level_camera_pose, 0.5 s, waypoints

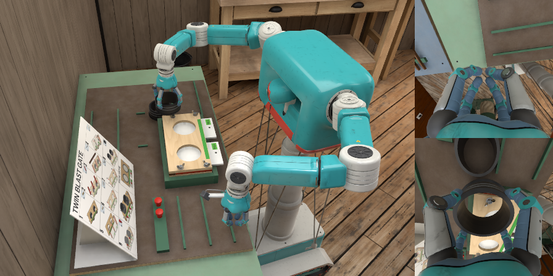R -143 966 1318, 0 100 0, 89 0 -46, 91, tips 0 -53 123, 52 0 123, 0 52 123, -53 0 123. L 98 946 705, -1 100 -1, -72 0 69, 12, tips 0 13 123, 13 0 123, 0 -13 123, -13 0 123. Base. Camera 1135, 1 67 75, 100 -2 0
R464742579500600500589500454091t500500500i500500500m500500500r500500500 L524736426499600499428500569012t500500500i500500500m500500500r500500500 B500500500

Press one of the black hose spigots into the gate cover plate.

R477742549500600500597500477077t500543488i440502473m500440473r561501472 L524737426499600499428500569013
